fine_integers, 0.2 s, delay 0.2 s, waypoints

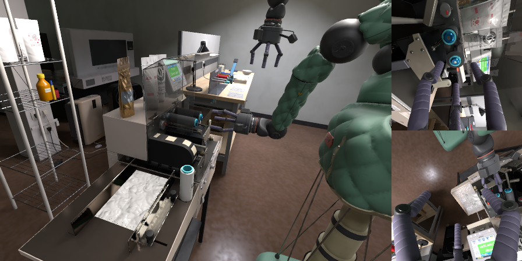R 471 -154 1301, 0 0 -100, 0 100 0, 102. L 619 -17 1086, 100 -4 -4, 5 27 96, 61. Camera 484 745 1394, 24 -87 -43, -95 -31 8
47068,-15412,130109,7,-31391,25,10194,61927,-1669,108634,10557,13355,9523,6053

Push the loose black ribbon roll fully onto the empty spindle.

47068,-15413,130109,10,-31415,43,10200,55418,-1037,110834,10449,13280,9600,7950
